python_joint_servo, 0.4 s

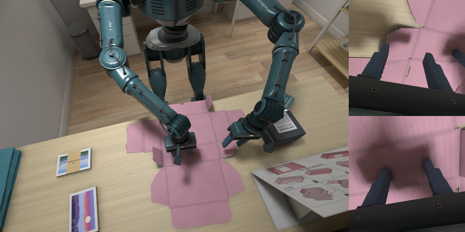R joints 74 5 -97 45 80 -70 43, 593 -57 16, 9 0 -100, 0 -100 0, 55. L joints 78 25 -94 56 101 -63 27, 605 140 66, 7 -32 -95, 0 -95 32, 55. Torso joints 421. Base. Camera 814 -71 697, -51 1 -86, 14 99 -7
right.servo_j([1.296, 0.080, -1.687, 0.782, 1.404, -1.214, 0.756])
right.gripper.move(0.055)
left.servo_j([1.362, 0.437, -1.647, 0.975, 1.768, -1.105, 0.475])
left.gripper.move(0.055)
torso.move(0.421)
base.move(0.000, 0.000, 0.000)

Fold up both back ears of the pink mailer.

right.servo_j([1.380, 0.247, -1.617, 0.980, 1.445, -1.282, 0.766])
left.servo_j([1.380, 0.431, -1.692, 0.962, 1.804, -1.090, 0.458])
